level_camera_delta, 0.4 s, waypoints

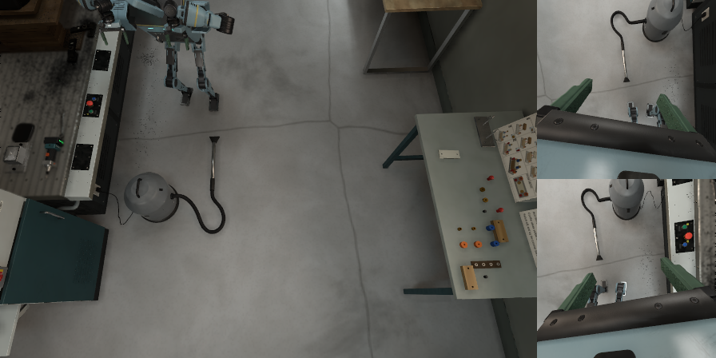R -942 1435 1412, -3 93 -36, -99 -8 -13, 110. L -566 1435 1374, -3 93 -36, -95 8 29, 110. Base. Camera 1793, -2 94 35, 100 2 0

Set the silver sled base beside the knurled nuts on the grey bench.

R500500499 L500500499 B512563542
